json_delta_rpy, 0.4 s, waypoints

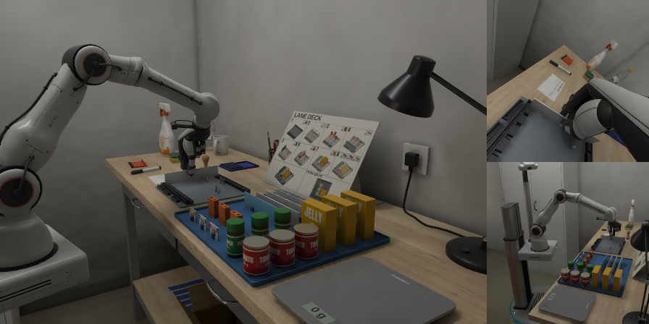R 693 139 56, 3 5 -100, 28 96 5, 0, tips 22 57 176, 34 76 178, 9 77 177, -15 61 79, -31 59 72. Base. Camera -159 -1023 423, 68 70 -23, 71 -70 -2

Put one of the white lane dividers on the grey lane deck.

{"arm": {"position": {"x": 0.1, "y": -0.2, "z": -7.3}, "thumb": {"thumb_x": 2.9, "thumb_y": 17.0, "thumb_z": -6.0}, "index": {"index_x": -2.4, "index_y": -8.6, "index_z": -3.6}, "middle": {"middle_x": -0.3, "middle_y": -7.1, "middle_z": -3.8}, "ring": {"ring_x": -0.4, "ring_y": 0.5, "ring_z": -0.4}, "little": {"little_x": 1.0, "little_y": -0.5, "little_z": 0.7}}, "base": {"forward": -0.1, "left": -0.1, "turn_left": 0.0}}
